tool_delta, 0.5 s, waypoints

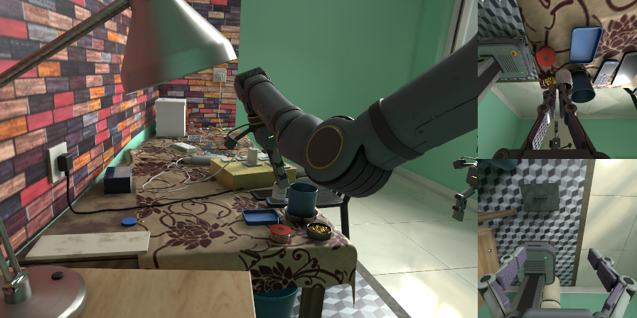R 656 356 790, 0 100 0, 98 0 18, 106. L 114 245 713, 37 93 6, -17 1 99, 4. Camera 381, 1 27 96, 100 -5 0

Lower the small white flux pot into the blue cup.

R500500500500500500500 L408571521488499471496
